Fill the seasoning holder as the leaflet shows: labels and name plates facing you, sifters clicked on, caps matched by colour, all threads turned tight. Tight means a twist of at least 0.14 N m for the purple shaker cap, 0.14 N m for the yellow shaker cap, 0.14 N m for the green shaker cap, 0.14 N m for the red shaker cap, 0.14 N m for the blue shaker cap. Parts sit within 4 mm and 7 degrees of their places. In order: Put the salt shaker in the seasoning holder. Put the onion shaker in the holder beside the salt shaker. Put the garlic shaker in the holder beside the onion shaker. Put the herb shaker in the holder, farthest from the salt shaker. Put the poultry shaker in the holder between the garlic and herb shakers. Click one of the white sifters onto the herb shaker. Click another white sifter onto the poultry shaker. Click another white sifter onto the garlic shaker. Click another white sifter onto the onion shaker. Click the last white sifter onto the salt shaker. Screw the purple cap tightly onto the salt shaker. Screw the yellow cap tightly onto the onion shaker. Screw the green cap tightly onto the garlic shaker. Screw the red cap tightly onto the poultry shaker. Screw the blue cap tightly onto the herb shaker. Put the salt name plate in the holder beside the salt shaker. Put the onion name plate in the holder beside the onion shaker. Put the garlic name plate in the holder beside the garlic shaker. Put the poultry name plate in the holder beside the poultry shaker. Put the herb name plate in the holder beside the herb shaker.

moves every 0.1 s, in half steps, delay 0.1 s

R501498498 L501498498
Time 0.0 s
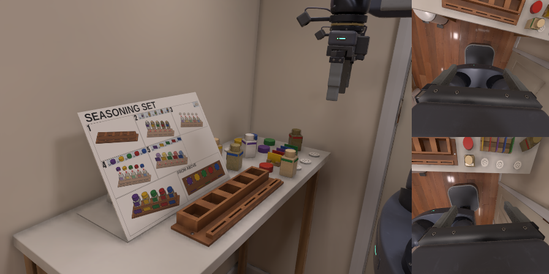C517 R606533491500600500548500587110e675472454 L574527421500600500548500587110e591469345

R501494498 L501494498
R501480498e500482500 L501480498e500482500
R500462497e500464500 L501464498e500464500
R502452497e500456500 L501452496e501456498
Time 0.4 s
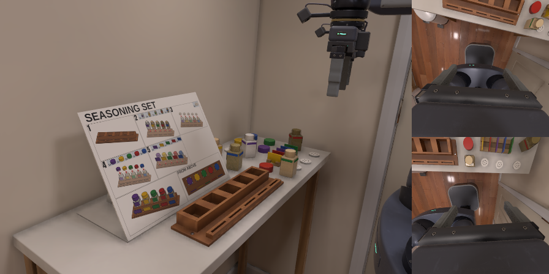C517 R606530491500600500548500587110e675471454 L574524421500600500548500587110e591468345

R502448497e500458500 L501448496e501458498
R501452498e500460500 L501452498e500460500
R501462498e500460500 L501464498e500460500
R501478498e500464500 L501480498e498464499
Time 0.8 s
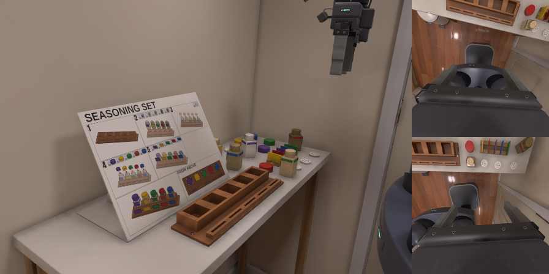C517 R606519491500600500548500587110e675462454 L574514421500600500548500587110e591458345

hold
hold
hold
hold
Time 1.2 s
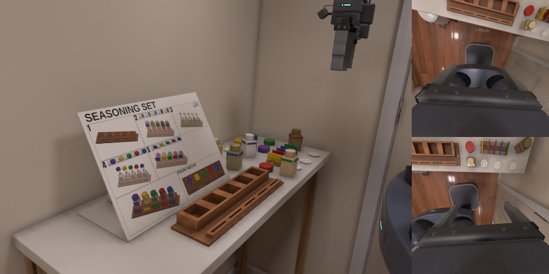C517 R606518491500600500548500587110e675457454 L574513421500600500548500588110e591454345

hold
B504498499
B514493496
B527485493
B539478490
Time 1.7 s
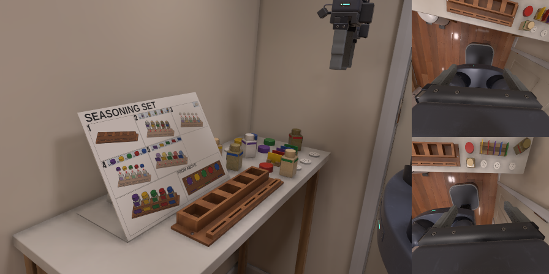C517 R606517492500600500549500587110e674457456 L573512423500600501549500587110e589454347

B545475488
L498500503 B547474487
B542477488
B533482491
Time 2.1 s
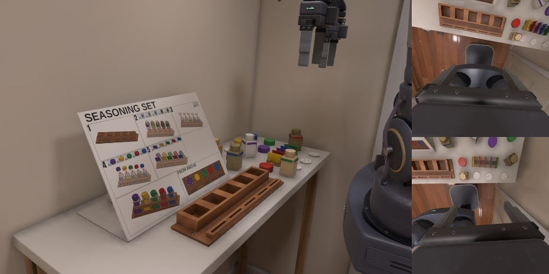C517 R597518513500600500552500586110e665457473 L562512444500600500552500586110e577454367

B518490495
hold
hold
hold
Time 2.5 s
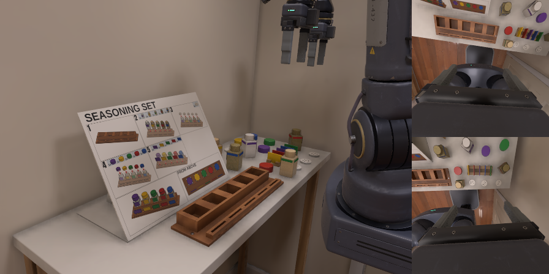C517 R594518522500600500553500585110e662457481 L558512455500600500553500585110e571454376

hold
hold
hold
hold
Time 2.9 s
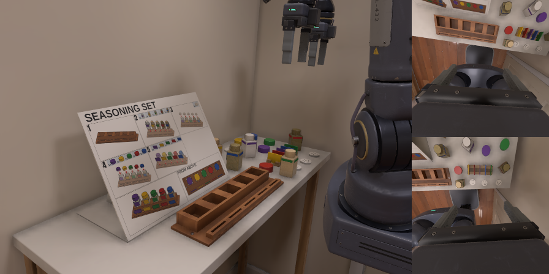C517 R594518522500600500553500585110e661457482 L558512454500600500553500585110e571454377

hold
hold
hold
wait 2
R482522505500494500460 L482512476
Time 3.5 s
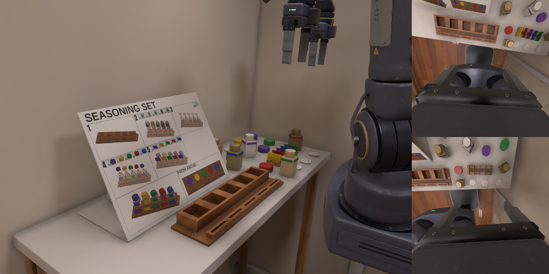C517 R594518522500600500553500585110e661457481 L558512454500600500553500585110e571454377

R462544511500486500460 L461526453
R447560516500478500460 L445536438
R440568518500470500500 L439540432
R438572519502466501468 L439540429
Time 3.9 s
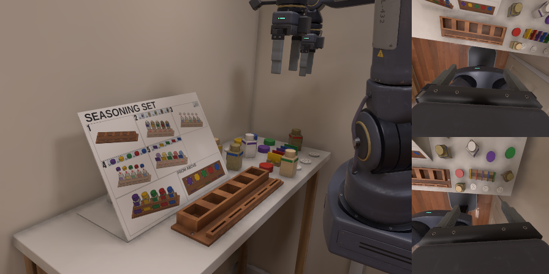C517 R585528525500600499542500591090e655457488 L549519444500600500553500585110e569455370

R438572519502462501500 L437540428
R438574519502458501500 L437542425
R439572520502458501500 L439542429
R439572520499458502500 L439542429
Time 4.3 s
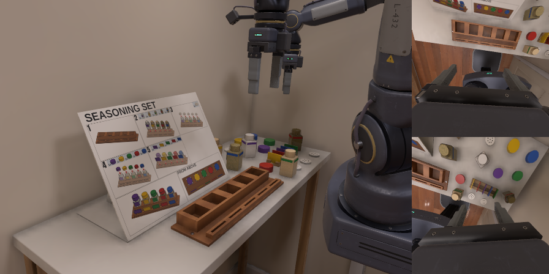C517 R571545530501600500514500599066e642461501 L535528428500600500553499585110e569457360

R439570520499460502500 L439540429
R441574521502462501500 L440540427
R439576520502464501500 L437542425
R442576519502468501500 L437542425
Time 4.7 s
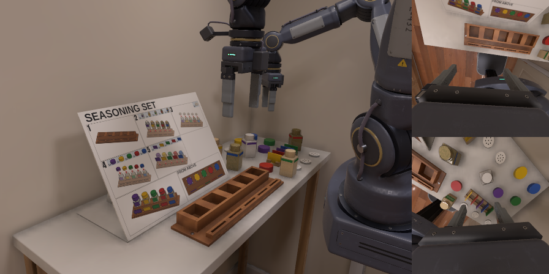C517 R558561534501600500484501599066e628468513 L521537413500600500553499585110e570458355

R445574519502474501500 L437542428
R457568515502484501500 L437542428
R472556510501492503500 L439542429
R488532504 L440540430
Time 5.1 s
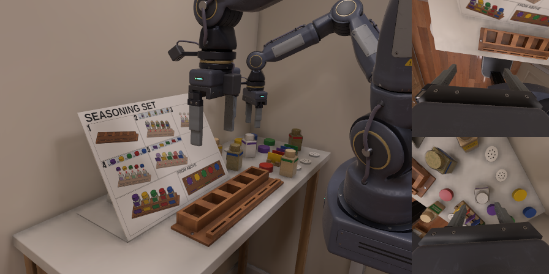C517 R547577538501600500468500595066e614479522 L507547397501600500553499585110e568457358

R499514502 L439540429
L437542428
R503502499 L436542430e445510552
L438540431
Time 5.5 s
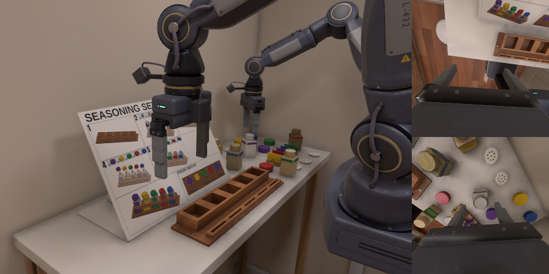C517 R546580539500600500468500595066e612482523 L493557382501600500553499585110e560457367

L437542428
L439542429
L440540430
R501498498 L448534440
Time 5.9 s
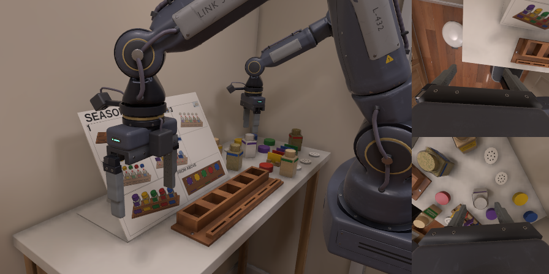C517 R546580539500600500468500595066e612482523 L479566367501600500553500585110e545463375

L460526455
L479514474
hold
L503498499
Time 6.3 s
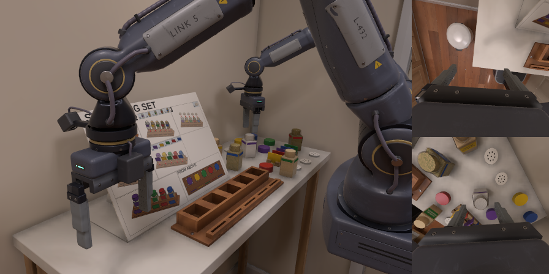C517 R546580538500600500468500595066e612482523 L471571358500600500553500585110e535469374

hold
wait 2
R503498499
L504496501
hold
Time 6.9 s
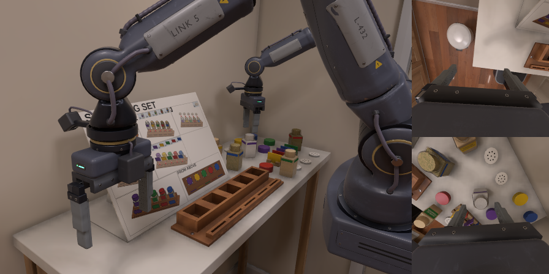C517 R546580538500600500468500595066e612482523 L472571358500600500553500585110e535469374

R503498499
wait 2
R504520501
R503540502
R503554502e484530518
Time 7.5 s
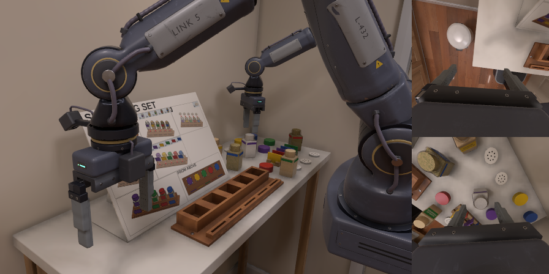C517 R546582539500600500468500595066e612482524 L472571359500600500553500585110e536469374

R503554499e482532520
R503550499
R501538498
R503520499
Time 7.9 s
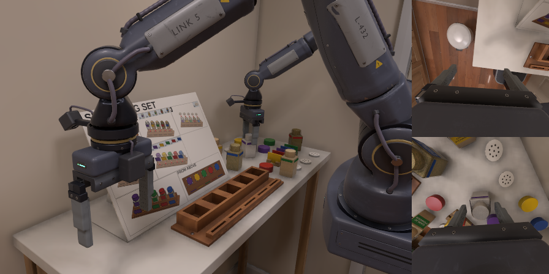C517 R546593539500600500468500595066e609488527 L472571359500600500553500585110e536469374

R502504501
hold
R501498498500500500460
R501498498500500500460
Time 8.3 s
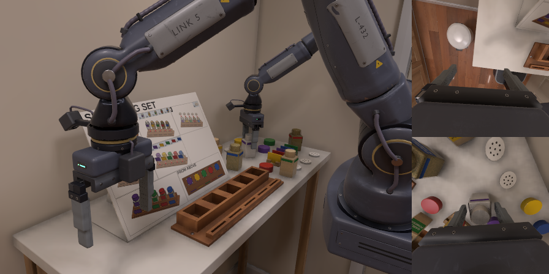C517 R546596539500600500468500595066e608489528 L472571359500600500553500585110e536469374

R503498499500500500460
R503500499500500500460
R503500499500502500460
R503500499500500500490
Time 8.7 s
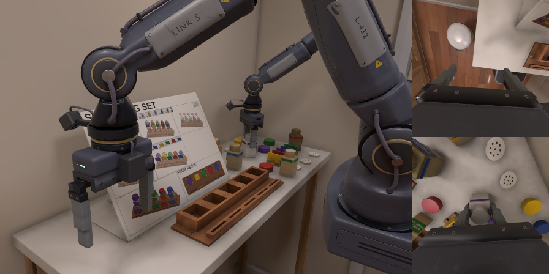C517 R546596539500600500468500595046e607489528 L472571359500600500553500585110e536469374

R503500499500500500490
R503500499500500500490
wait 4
R503472485
R504446464
R504440436502506501500
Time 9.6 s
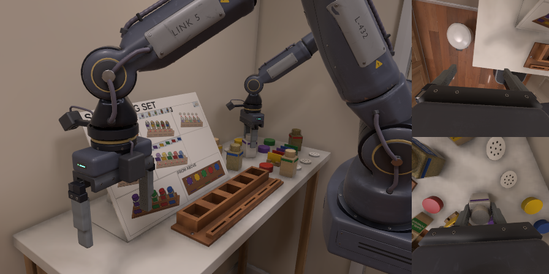C517 R547595538500600500468501595046e608488527 L472571359500600500553500585110e536469374

R509452413500512500500
R508464400500514500500
R509478398500518500500
R508486396498520499500
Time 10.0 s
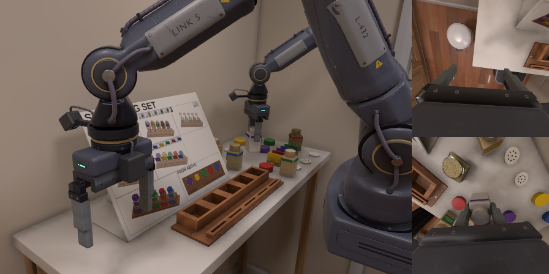C517 R548584520500600500475500597046e610478518 L472571358500600500553500585110e536469374

R508490393498522499500
R505492393500522500500
R502492394500524500500
R495492394499526502500
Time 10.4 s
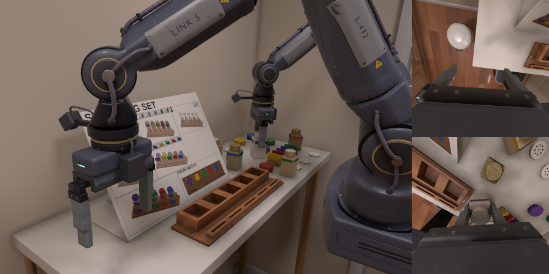C517 R549582497500600500491500600046e607472509 L472571359500600500553500585110e536469374

R486494393499528502500e462496459
R478494398498526499500
R469494401498526499500
R460494404500528500500 L502498501
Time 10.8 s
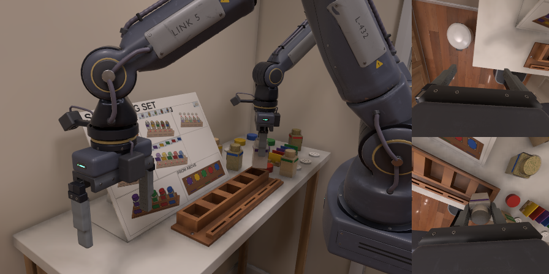C517 R546581474500600500511500599046e599471499 L472571358500600500553500585110e535469374

R453492407499528502500
R446492410499526502500
R440494416499524502500
R435494420500524500500
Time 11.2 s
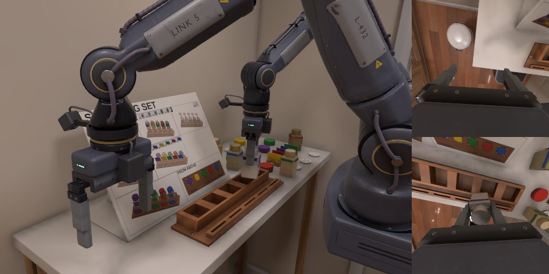C517 R535580453501600500531500595046e587473486 L472571358500600500553500585110e535469374

R430494424500522500500
R428494427499522502500
R427496429501520503500
R427498426501518503500
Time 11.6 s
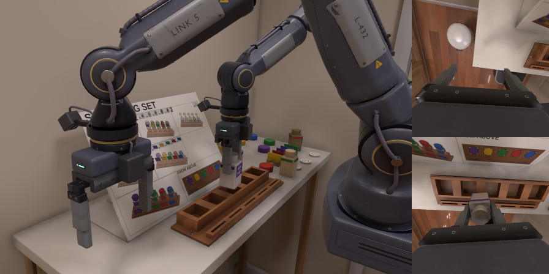C517 R519579436501600500548500588046e576480472 L472571358500600500553500585110e536469374

R430502428499514502500
R442510443499510502500
R458516458
R476516478
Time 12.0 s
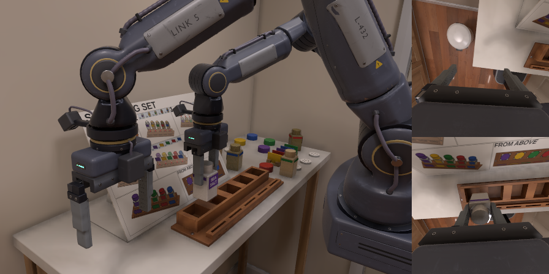C517 R504581421501600500557499582046e567493458 L471571358500600500553500585110e536469374

R494512494
R502506501
R503502502e496508507
hold
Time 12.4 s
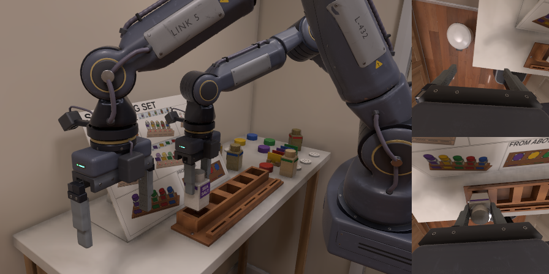C517 R501584418500600500558500582046e565498455 L472571359500600500553500585110e536469374

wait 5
R503496502
hold
hold
hold
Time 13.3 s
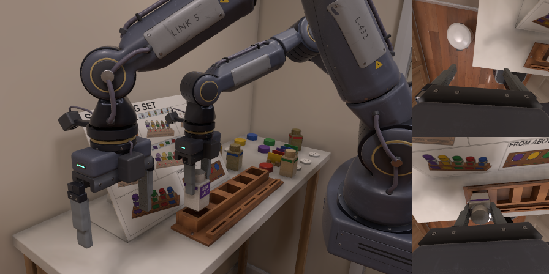C517 R501584418500600500558500582046e564498456 L472571359500600500553500585110e536469374

R504498501
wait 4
R502498501
R502504501
R503508502
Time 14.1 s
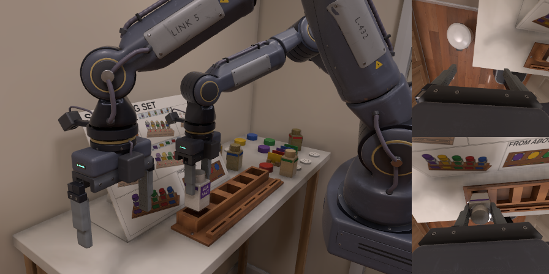C517 R501584418500600500558500582046e564498456 L472571359500600500553500585110e536469374

R504508501
R504508501
R503510499
R502510501
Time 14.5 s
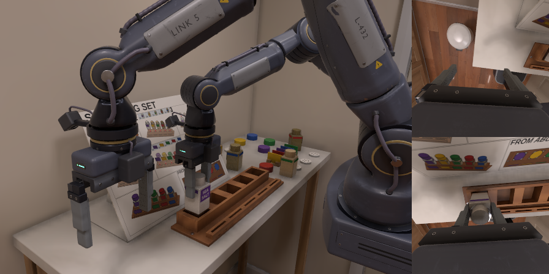C517 R501586418500600500558500582046e564499456 L472571359500600500553500585110e536469374

R502508501
R504506501
R504508501
R503508499
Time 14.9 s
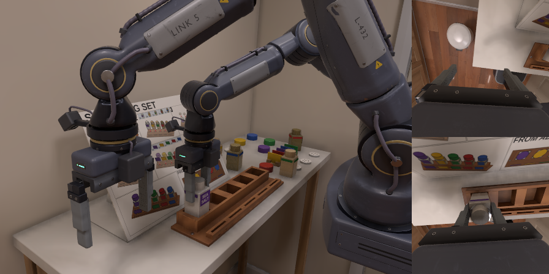C517 R501589418500600500558500582046e563500455 L472571359500600500553500585110e536469374

R502508501
R502508501
R504508501
R504508501
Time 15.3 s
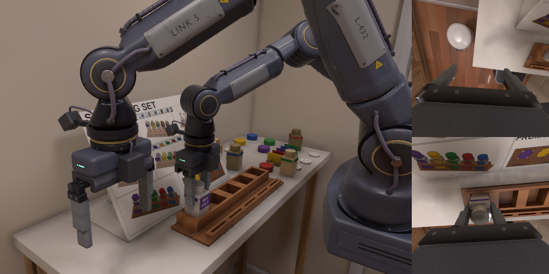C517 R501592418500600500558500582046e563501455 L472571359500600500553500585110e536469374

R503508499
R502508501
R502508501
R503508502
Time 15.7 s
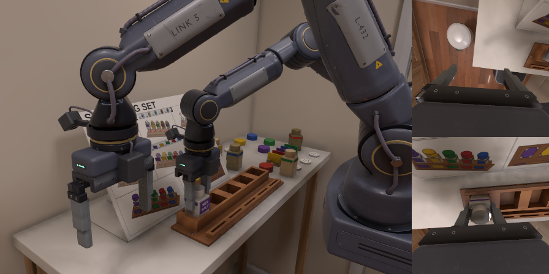C517 R501594418500600500558500582046e562503455 L472571359500600500553500585110e536469374

R503496502
hold
hold
R503498499
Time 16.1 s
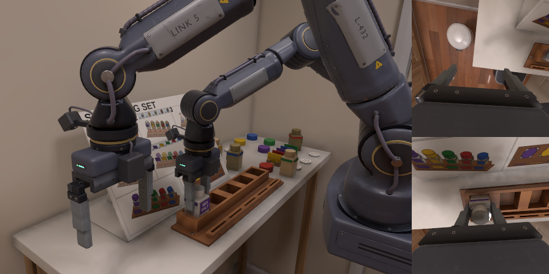C517 R501594418500600500558500582046e562503455 L471571359500600500553500585110e536469374

hold
hold
R503498499500500500512
hold
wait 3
